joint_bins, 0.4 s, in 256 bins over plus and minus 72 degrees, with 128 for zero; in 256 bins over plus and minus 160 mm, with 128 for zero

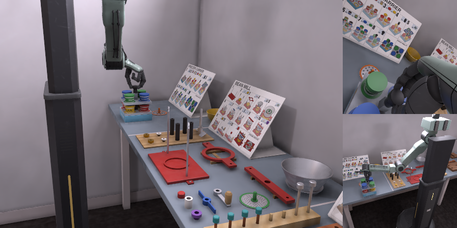R joints -83 36 64 -38 -104 90, 284 592 195, 1 0 -100, 96 -28 1, 26, tips 15 33 148, 31 80 150, 8 75 148, -13 52 68. Torso joints 786. Base. Camera -120 -1259 600, 31 91 -29, 95 -32 2

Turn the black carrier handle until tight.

128 128 128 128 128 128 62 117 109 133 130 139 131 128 133 130 128 128 128 128 128 128 128
